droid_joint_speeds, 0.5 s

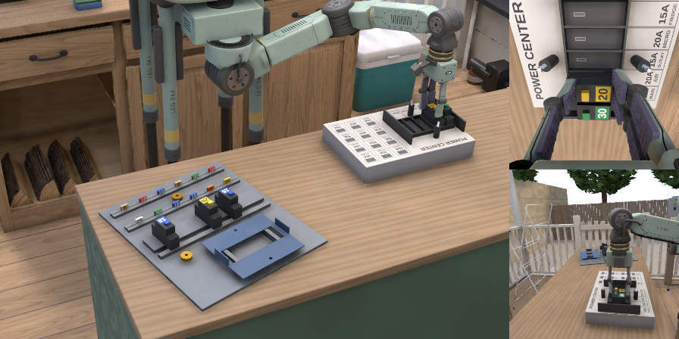R joints -95 107 78 78 76 104 103, 565 457 972, 1 1 -100, -100 0 -1, 44. Torso joints 587. Base. Camera 2031 -744 2005, -75 34 -56, 41 91 2

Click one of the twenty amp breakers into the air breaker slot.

[0.01, 0.00, 0.00, -0.01, -0.01, 0.01, 0.00, 0.52, 0.001, 0.000, 0.000, 0.000]
